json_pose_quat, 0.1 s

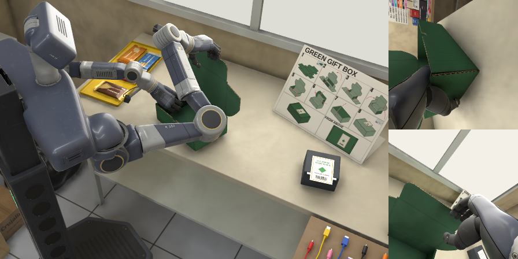R 569 -11 333, 29 -1 -96, 95 8 29, 40, tips 15 19 124, 21 74 125, 4 74 125, -12 75 122, -27 77 109. L 533 127 20, 61 4 -79, -5 100 1, 6, tips 12 -33 124, 21 -54 124, 4 -53 125, -13 -53 121, -27 -53 109. Base. Camera -227 -1014 1263, 43 56 -71, 81 -59 2
{"right": {"position": [0.569, -0.011, 0.333], "rotation": [0.110, 0.670, 0.728, 0.096], "gripper": 0.040, "thumb": [0.015, 0.019, 0.124], "index": [0.021, 0.074, 0.125], "middle": [0.004, 0.074, 0.125], "ring": [-0.012, 0.075, 0.122], "little": [-0.027, 0.077, 0.109]}, "left": {"position": [0.533, 0.127, 0.020], "rotation": [0.320, -0.022, 0.947, 0.014], "gripper": 0.006, "thumb": [0.012, -0.033, 0.124], "index": [0.021, -0.054, 0.124], "middle": [0.004, -0.053, 0.125], "ring": [-0.013, -0.053, 0.121], "little": [-0.027, -0.053, 0.109]}, "base": [0.000, 0.000, 0.000]}

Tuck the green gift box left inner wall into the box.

{"right": {"position": [0.611, -0.009, 0.339], "rotation": [0.111, 0.677, 0.721, 0.097], "middle": [0.004, 0.075, 0.125], "little": [-0.027, 0.078, 0.109]}, "left": {"position": [0.534, 0.127, 0.012], "rotation": [0.329, -0.019, 0.944, 0.013], "gripper": 0.000, "thumb": [0.016, -0.044, 0.121], "middle": [0.004, -0.049, 0.123]}}
